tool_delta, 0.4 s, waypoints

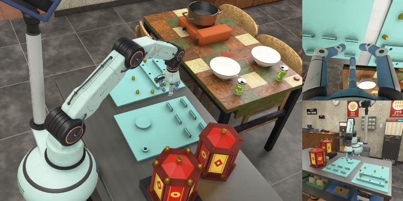R 193 1225 1359, 1 100 0, -4 0 100, 40, tips 0 -28 146, 24 13 147, -24 14 147. Base. Camera 2186, 5 69 72, 100 -8 0

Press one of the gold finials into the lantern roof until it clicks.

R569622573499501511500t500500500i500500500m500500500 B500500500
